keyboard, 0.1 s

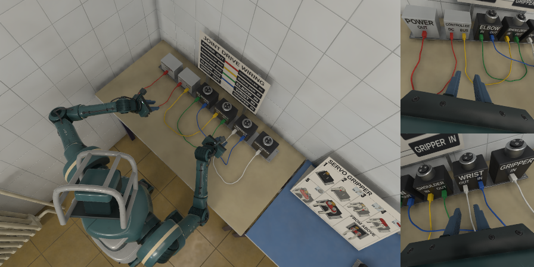R 157 1358 475, 51 68 53, 72 0 -69, 30. L -193 1326 655, 58 72 38, 54 1 -84, 30. Base. Camera 2262, 3 93 35, 100 -3 0

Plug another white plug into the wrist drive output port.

R> a9 r4 s10
